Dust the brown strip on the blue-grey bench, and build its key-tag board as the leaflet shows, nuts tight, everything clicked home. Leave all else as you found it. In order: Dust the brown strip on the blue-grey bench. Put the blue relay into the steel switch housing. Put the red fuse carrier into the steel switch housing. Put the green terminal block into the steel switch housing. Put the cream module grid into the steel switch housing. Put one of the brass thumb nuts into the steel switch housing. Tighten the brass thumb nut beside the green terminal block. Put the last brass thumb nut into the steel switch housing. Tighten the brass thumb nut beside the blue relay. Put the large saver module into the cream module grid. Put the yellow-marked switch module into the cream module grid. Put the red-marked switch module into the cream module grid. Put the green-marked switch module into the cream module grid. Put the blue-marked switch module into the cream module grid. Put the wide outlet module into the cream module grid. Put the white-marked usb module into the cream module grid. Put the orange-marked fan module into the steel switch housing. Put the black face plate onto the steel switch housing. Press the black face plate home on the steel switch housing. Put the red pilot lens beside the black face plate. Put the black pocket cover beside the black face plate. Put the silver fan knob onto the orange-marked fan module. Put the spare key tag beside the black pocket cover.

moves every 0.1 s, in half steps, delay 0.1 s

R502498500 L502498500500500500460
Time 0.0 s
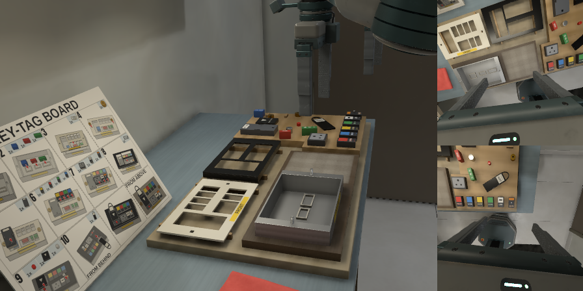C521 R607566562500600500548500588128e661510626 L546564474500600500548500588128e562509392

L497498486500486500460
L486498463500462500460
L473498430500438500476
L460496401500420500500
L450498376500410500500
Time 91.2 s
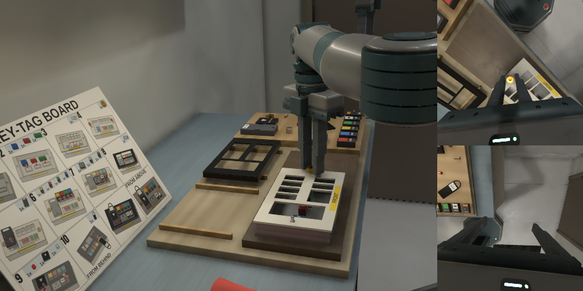C521 R618562615500600500548500588128e691516653 L542596462500600500560500420026e553528378

hold
L502498500
L502498500500498500500
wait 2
L502498500500508500500
L502498500500546500500
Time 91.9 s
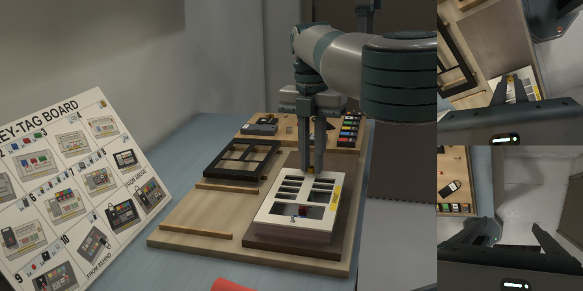C521 R618562615500600500548500588128e691515653 L542596462500600500583500444018e553528378

L502498500500590500500
L502498500500626500500e500498504
L502498500500642500500
L502498500500648500500
L502498500500648500500
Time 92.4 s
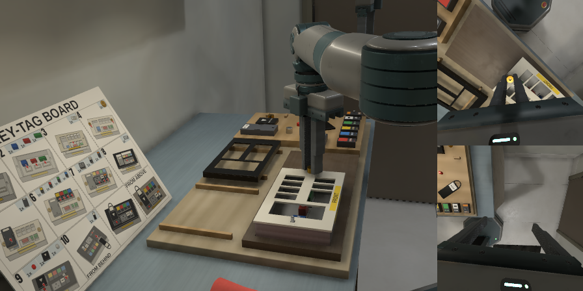C521 R618562615500600500548500588128e691515653 L542596462500600500539500408018e552528378

L502498500500648500500e496500504
Re494508501 L502498500500648500500
L502498500500650500500
L502498500500650500500
L502498500500650500500e496498502
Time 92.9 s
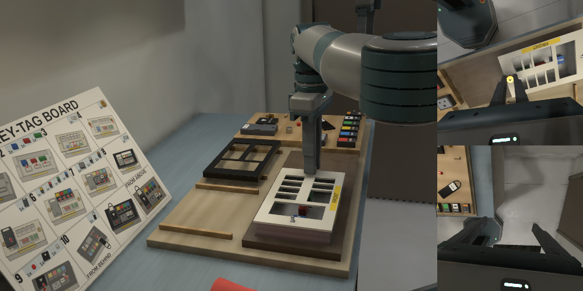C521 R618562614500600500548500588128e691516653 L542596462500600500440500420018e552528378

L502498500500648500500
L502498500500648500500
L502498500500648500500
L502498500500650500500e496500502
L502498500500650500500
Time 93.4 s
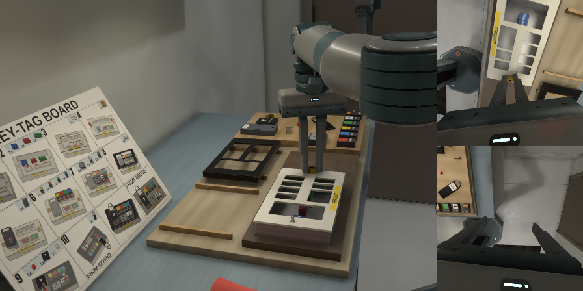C521 R618562615500600500548500588128e691516653 L542596462500600500401500511018e553528378

L502498500500648500500
L502498500500648500500e496498502
L502498500500648500500
L502498500500650500500
L502498500500650500500
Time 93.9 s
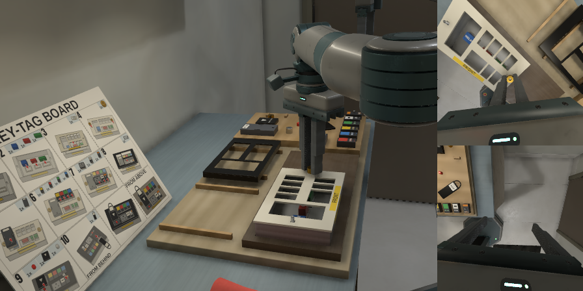C521 R618562615500600500548500588128e691516653 L542596462500600500459500591018e553528378

Re496500498 L504498500500648500500e498498502
L504498500500648500500
L504498500500648500500
L504498500500646500500
L504498500500612500500
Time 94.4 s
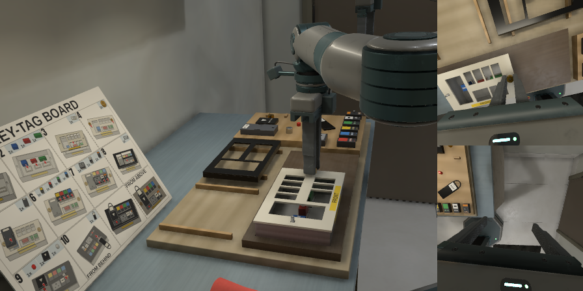C521 R618562615500600500548500588128e691516653 L542596462500600500558500582018e553528378

L502498500500566500510
L502498500500528500509
hold
hold
hold
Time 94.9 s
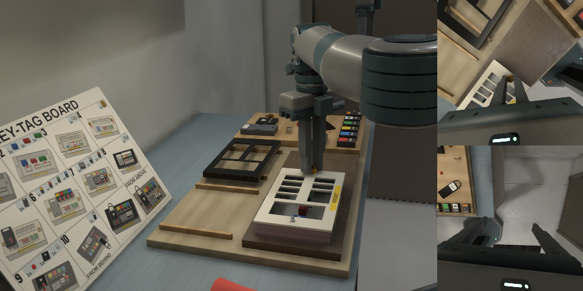C521 R618562615500600500548500588128e691516653 L542596462500600500590500544018e553528378

hold
L502498500500496500500
L502498500500462500500e496496502
L502498500500416500500
L502498500500376500500
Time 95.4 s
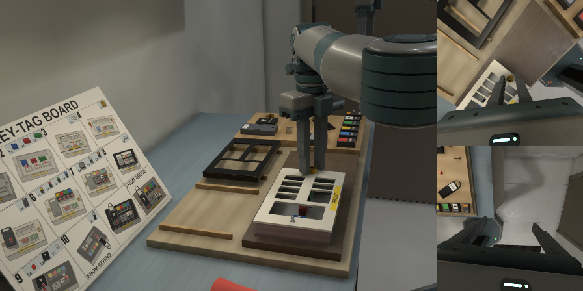C521 R618562615500600500548500588128e691516653 L542596462500600500588500548027e553528378

L502500498500358500500e498498500
L502498498500352500500
L502498498500350500500
L502498500500348500500e496498502
L502498500500348500500
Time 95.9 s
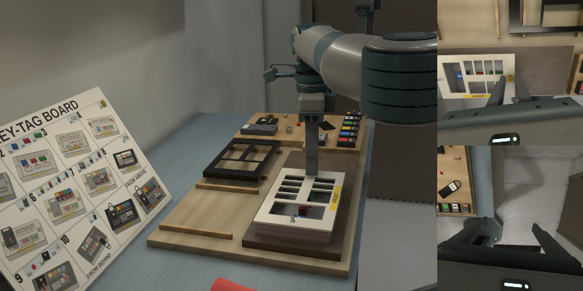C521 R618562615500600500548500588128e691516653 L542596462500600500514500599027e553528378

L500498500500348502500
L502498500500348500500
Re500500500 L502498500500348500500e498498502
Re496508500 L502498500500350500500
L502498500500350500500
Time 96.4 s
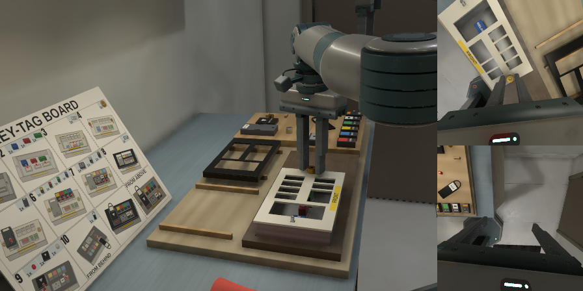C521 R618562615500600500548500588128e691515653 L542596462500600500420500561027e552528378

L502498500500350500500
L502500500500348500500
L502500498500348500500e496500502
L502500498500348502500
L502498498500348502500
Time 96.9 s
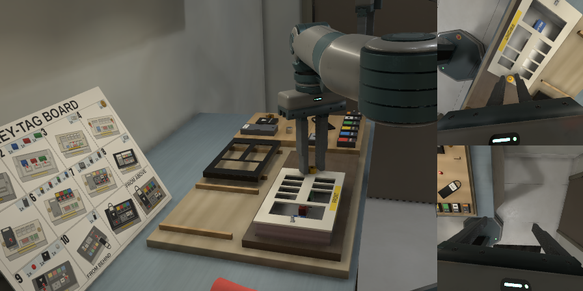C521 R618562615500600500548500588128e691516653 L542596462501600500408500461027e552528378

Re498502500 L502498500500350500500e498498502
L502498500500350500500
L502498500500350500500
L502498500500348500500
L502498500500348500500e498498502
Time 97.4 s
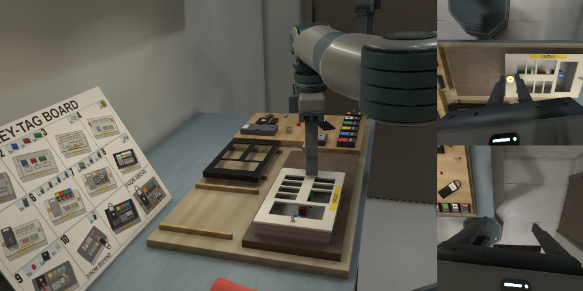C521 R618562615500600500548500588128e691516653 L542596462500600500489500401027e552528378

L502498500500348500500
L502498500500350500500
L502500498500378500500
L502498498500424500473
hold
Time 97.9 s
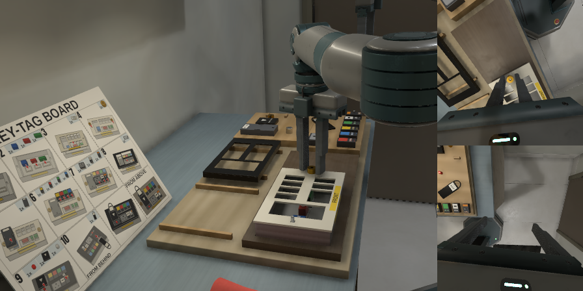C521 R618562615500600500548500588128e691516653 L542596462500600500579500439027e553528378

hold
hold
L502498500
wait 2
L502498500500546500500e494496505
L502498500500592500500
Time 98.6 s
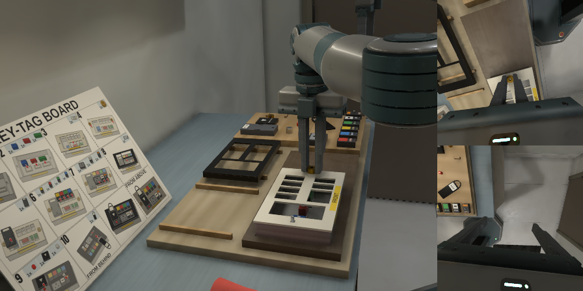C521 R618562615500600500548500588128e691516653 L542596462500600501588500452017e553528378

L502498500500630500500
L502498500498642500500
Re498500500 L502498500498646500500e497496506
L502498500500648500500
L502498500500650500500
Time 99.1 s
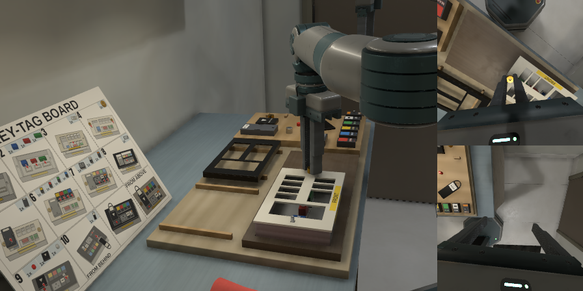C521 R618562614500600500548500588128e691516653 L542596462500600500528500404017e552528378

L502498500500650500500
L502498500500650500500e496500502
L502498500500648500500
L502498500500648500500
L502498500500648500500
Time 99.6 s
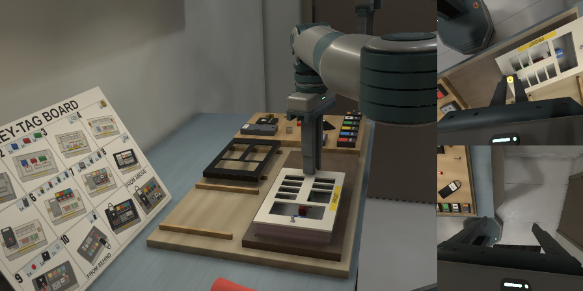C521 R618562614500600500548500588128e691516653 L542596462500600499431500428017e552528378

Re500500500 L502498500500650500500e498498502
L502498500500650500500
L502498502500650500500
L502498502500648500500
L502498502500648500500e496500502
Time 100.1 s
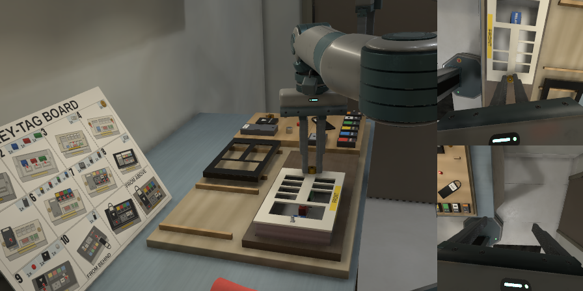C521 R618562614500600500548500588128e691516653 L542596462499600499403500523017e552528378

L502498502500648500500
L502498502500648500500
L502498500500650500500e498498500
L504498500500650500500
L504498500500650500500
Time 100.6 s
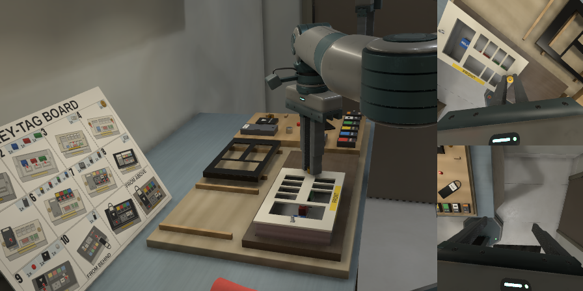C521 R618562614500600500548500588128e691515653 L542596462499600500470500595017e553528378

L504498500500648500500
L504498500500648500500e496498504
Re494510501 L504498500498646500500
L504498500498612500500
L504498500500566500510
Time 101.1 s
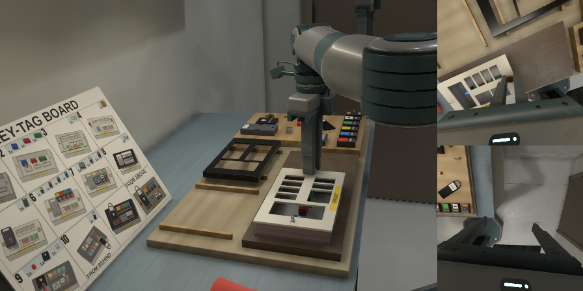C521 R618562615500600500548500588128e691516653 L542596462500600501567500574017e553528378

hold
L502498500500508500500
hold
L500498498500496500500
L502498498500462500500
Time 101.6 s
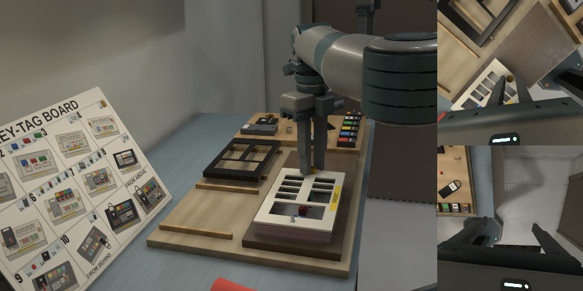C521 R618562615500600500548500588128e691517653 L542596463500600501586500552027e553528378

L502498498500416500500
L502498500500376500500e496498504
L502498500500356500500
L502498500500350500500
Re500500500 L502500500500350500500e496498504
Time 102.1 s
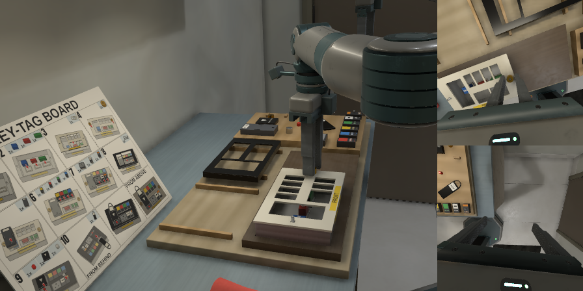C521 R618562615500600500548500588128e691516653 L542596462500600501545500589027e553528378

L502498500500350500500
L502498500500350500500
L502498498500348500500
L502498498500348500500e496500504
L502500498500348500500
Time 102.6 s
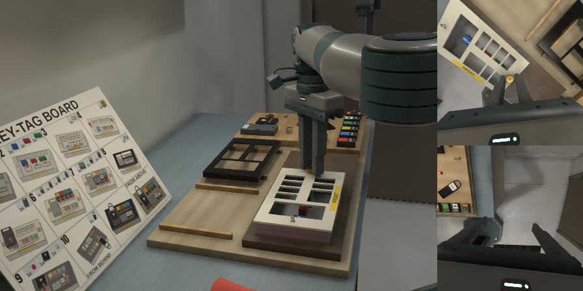C521 R618562615500600500548500588128e691516653 L542596462500600500445500584027e553528378

L502498500500350500500
L502500500500350500500e496498502
L502498500500348500500
L502498500500348502500
L502498500500348502500
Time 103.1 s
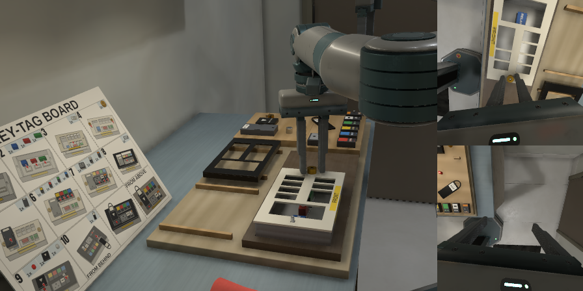C521 R618562615500600500548500588128e691516653 L542596462500600499400500493027e552528378

Re500500500 L502498500500350500500e498498502
L500498500500350500500
L502498500500348500500
L502498500500348500500
L502498500500348500500e498500502
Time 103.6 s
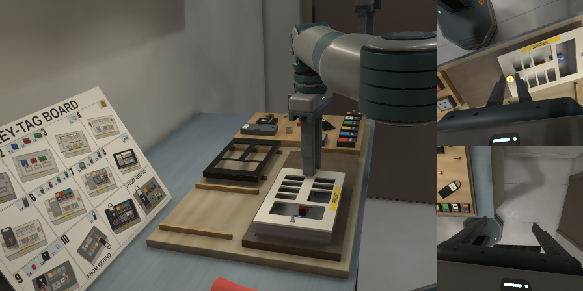C521 R618562615500600500548500588128e691516653 L542596462500600500457500410027e552528378

Re496504500 L502498498500350500500
L502498498500350500500
L502498500500350500500e496500502
L502498500500348500500
L502498500500378500500
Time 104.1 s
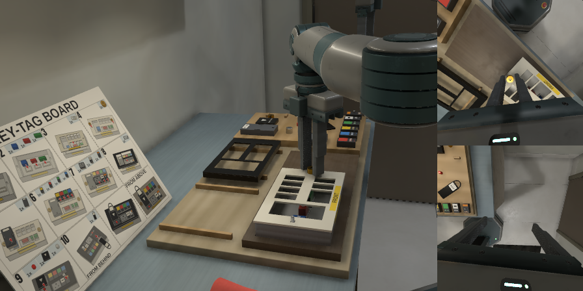C521 R618562615500600500548500588128e691516653 L542596462501600500557500418027e553528378

L502500500500422500472
hold
hold
hold
hold
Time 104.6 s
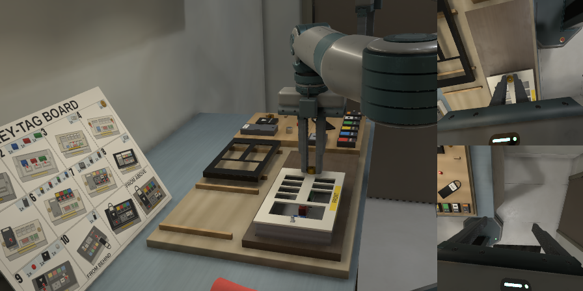C521 R618562615500600500548500588128e691516653 L542596462500600501592500460018e553528378

hold
L502498500500548500500e496496504
L502498498500596500500
L502498498500636500500
L502498498500648500500e494498505
L502498500500652500500
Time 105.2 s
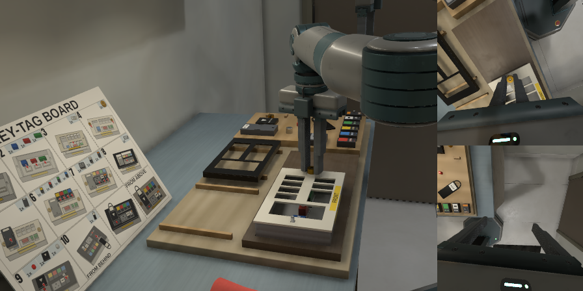C521 R618562615500600500548500588128e691516653 L542596462501600500569500428018e553528378

L502498500500654500500
L502498500500654500500
Re496500498 L502498500500654500500e496498504
L502498500500654502500
L502498500500654500500
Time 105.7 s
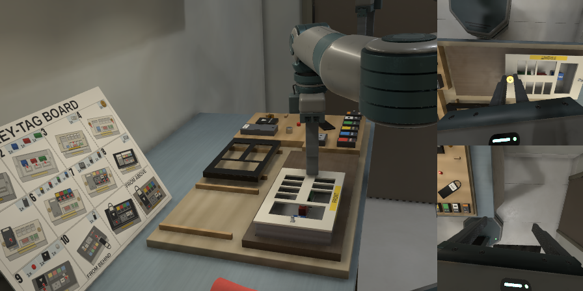C521 R618562615500600500548500588128e691516653 L542596462501600500470500405018e552528378

L502498500500654500500
L502498500500654500500e498500502
Re494506501 L502498500500654500500
L502498500500654500500
L502498502500654500500e496498502
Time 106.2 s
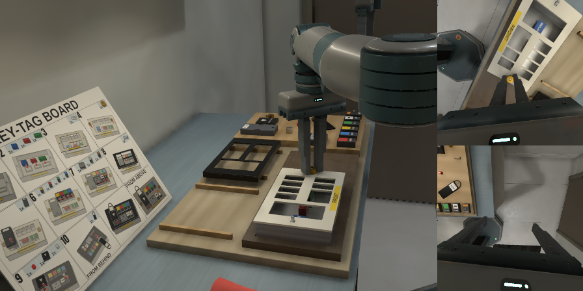C521 R618562614500600500548500588128e691515653 L542596462500600499402500481018e552528378

L502498502500654500500
L502498502500654500500
L502498502500654500500e498500500
L502498502500654500500
L504498502500654500500
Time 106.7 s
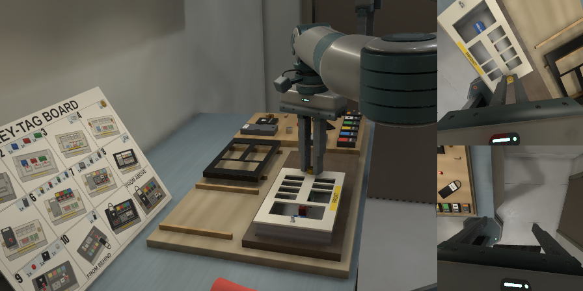C521 R618562614500600500548500588128e691516653 L542596462499600500436500577018e552528378

L504498500500654500500e498498500
L504498500500654500500
L504498500500656498500
L502498500500480500500
hold
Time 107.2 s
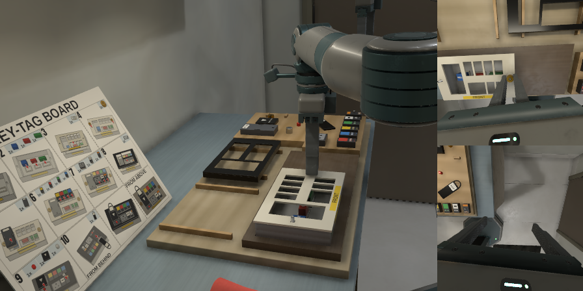C521 R618562615500600500548500588128e691516653 L542596462500600500537500593018e553528378

hold
hold
hold
L500498500500494502510
hold
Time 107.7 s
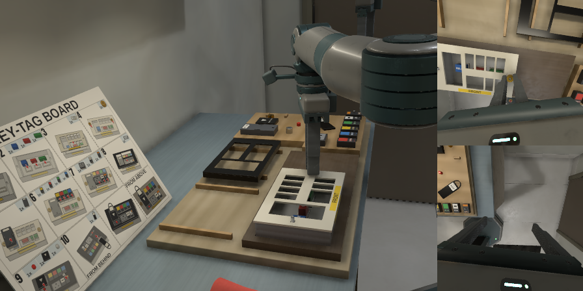C521 R618562615500600500548500588128e691516653 L542596462500600500508500600017e553529378

hold
hold
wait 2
L502480500
L503462506500498500500
L500454536500486500500
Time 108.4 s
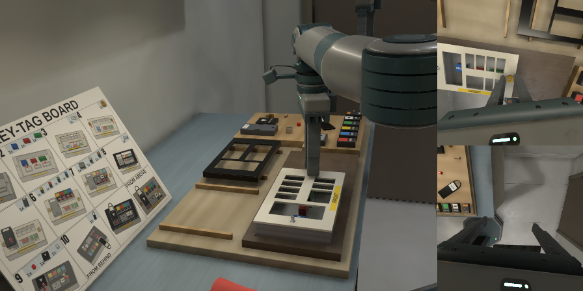C521 R618562615500600500548500588128e691516653 L542596462499600500508500600027e553528378

L497460573500470500500e453478573
L493472615500456500500
L492484645500446500507
L492492662500440500500
L493496668500434500500
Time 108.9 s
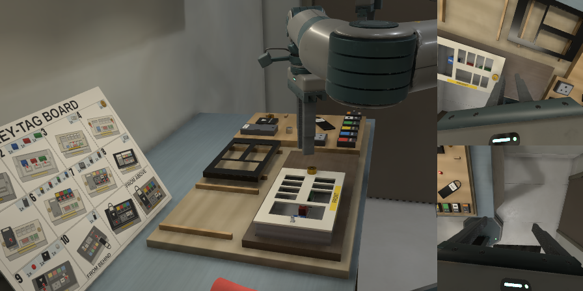C521 R618562615500600500548500588128e691516653 L541589477499600500487500599034e544525393

L493496668502430502500e449492674
L493498668502428502500e461494673
L493498668502424502500e473494672
L492500668502422502500e485494668
L493500670502422502500
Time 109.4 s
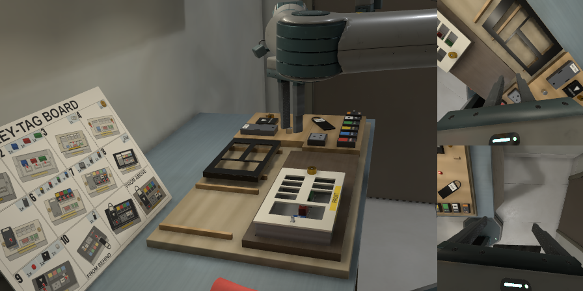C521 R618562615500600500548500588128e691515653 L539588511500600499443501582034e533523427

L491500670502422502500
L491496668502422502500
L491498668502424502500
L490500666502426502500
L490502666502428502500
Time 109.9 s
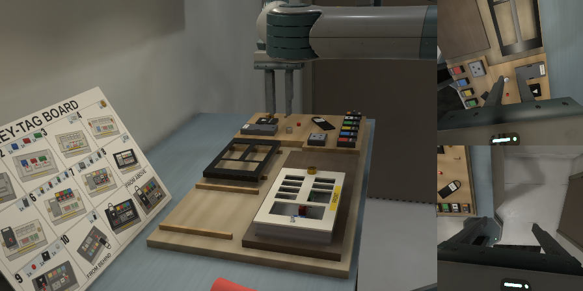C521 R618562615500600500548500588128e691516653 L537588546501600498408501540034e534522462

L489506656502432504500
L490512644502436504500
L491520611502442504500
L494526579502450504500
L494522543502466504500
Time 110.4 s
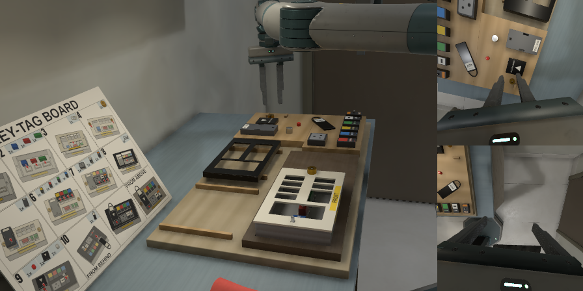C521 R618562615500600500548500588128e691516653 L536590577501600498400501494034e546524493

hold
hold
hold
hold
hold
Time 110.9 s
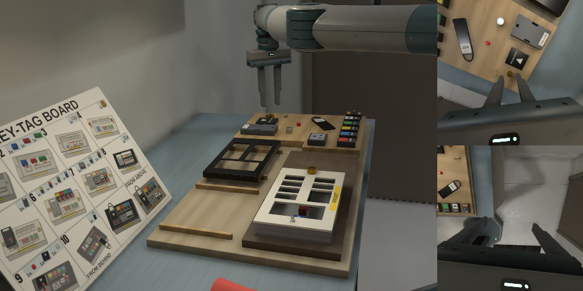C521 R618562615500600500548500588128e691516653 L535593583500600499402500479034e549525499

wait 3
L500498496
hold
hold
L502520496502500498500
L503542494
L503556494
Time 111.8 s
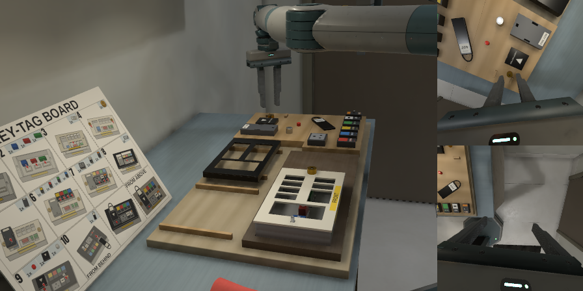C521 R619562615500600500548500588128e691516653 L535595583500600499402500479034e549525499

L502550496502500500500
L502532498
hold
L502504496
hold
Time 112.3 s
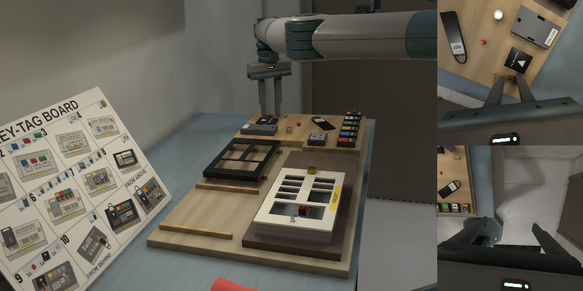C521 R618562615500600500548500588128e691516653 L535603582500600500402501480034e549531498

hold
hold
L502498498500500500465
hold
hold
hold
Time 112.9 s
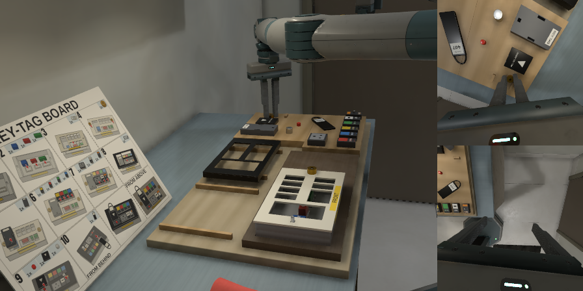C521 R618562615500600500548500588128e691516653 L535603582501600500402501479018e549531498

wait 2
L500478496
L499458492500496500500
L499432472500480500500
L498420442500462500500
L494428398500444500500
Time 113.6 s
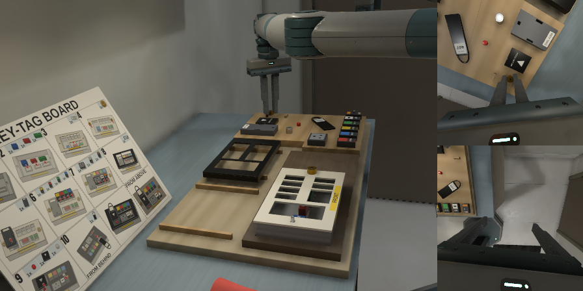C521 R618562615500600500548500588128e691516653 L535598582500600500403500477018e548528497

L492446360500434500500
L490468334500424498500
L491484324500418498500
L490492320500412496500
L492498320498408498500
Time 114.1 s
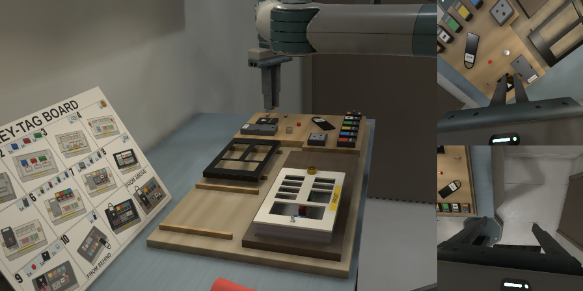C521 R618562615500600500548500588128e691516653 L533588556499600501423500436018e536522470

L490498320498404498500
L490500320498402498500e494498334
L490500318498398498500e505496327
L490500318500396498500e517496327
L490500318500394498500
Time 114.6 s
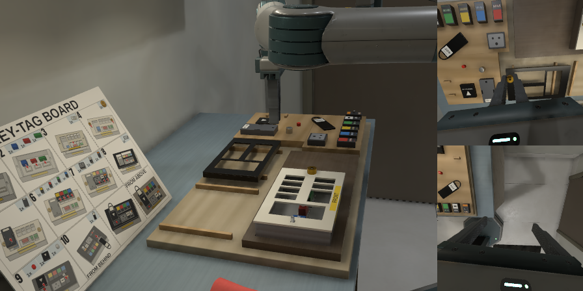C521 R618562615500600500548500588128e691516653 L531588521499600501478501402018e533521435

L490500320498394498500
L490498320498394498500
L492500320498394498500
L492500320498396498500e571504342
L490500320500396498500
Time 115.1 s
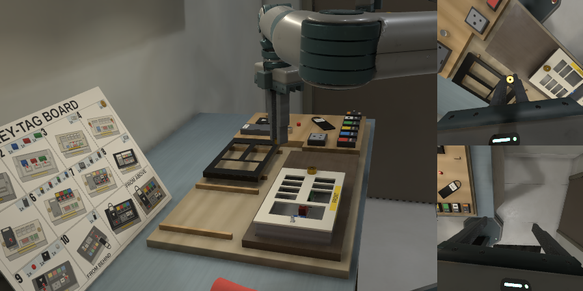C521 R618562615500600500548500588128e691517653 L528588485499600501550501413018e540522400

L490498322500400498500
L490498322498402498500
L490498322498408500500
L491500324498412500500
L491504330498418500500
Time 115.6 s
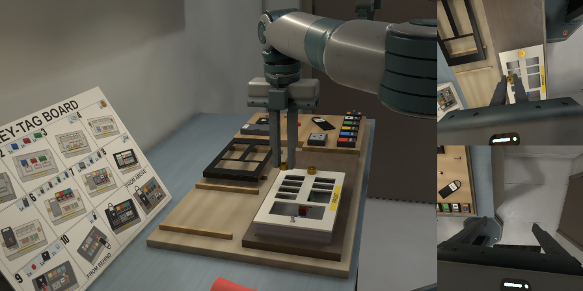C521 R618562614500600500548500588128e691516653 L526588449500600501594500466018e559524370

L492506340498422500500
L495512366498428500500
L498518396498436500500
L500520438498456500500
L501518470
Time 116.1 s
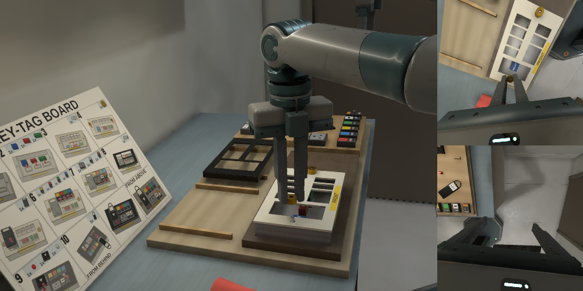C521 R618562614500600500548500588128e691516653 L524590419500600500598500519018e578527353

hold
hold
hold
L502498500
hold
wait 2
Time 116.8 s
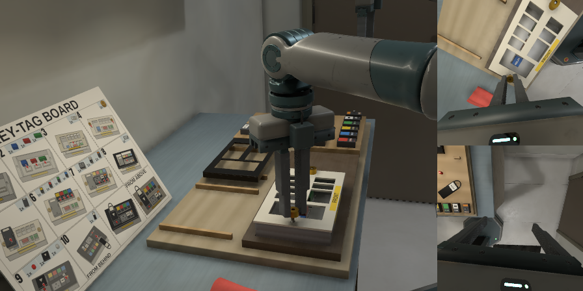C521 R618562614500600500548500588128e691516653 L524592415500600499596500529018e580528351

hold
L502498504
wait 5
L502502502502500500500
L502510502
L502516502
